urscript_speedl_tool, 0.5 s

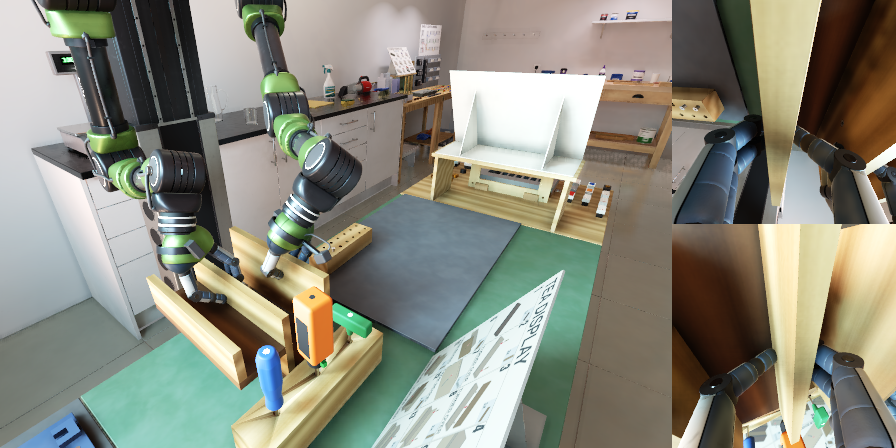R -214 419 537, 43 90 10, 57 -36 74, 12, tips 0 -15 145, 12 14 147, -12 14 147. L -106 395 568, -22 92 32, -68 9 -73, 8, tips 0 12 144, 12 -13 146, -12 -13 146. Base. Camera 534, -1 46 89, 100 1 0

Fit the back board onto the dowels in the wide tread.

speedl(in_tool([0.000, 0.000, 0.000, 0.00, 0.00, 0.00]), a=5) # right
rq_move(255) # right
set_thumb([0.000, 0.000, 0.000]) # right
set_index([0.000, 0.000, 0.000]) # right
set_middle([0.000, 0.000, 0.000]) # right
speedl(in_tool([0.005, 0.001, 0.013, 0.00, 0.00, 0.00]), a=5) # left
rq_move(255) # left
set_thumb([0.000, 0.002, 0.002]) # left
set_index([0.000, 0.000, 0.000]) # left
set_middle([0.000, 0.000, 0.000]) # left
set_base([0.000, 0.000, 0.000])
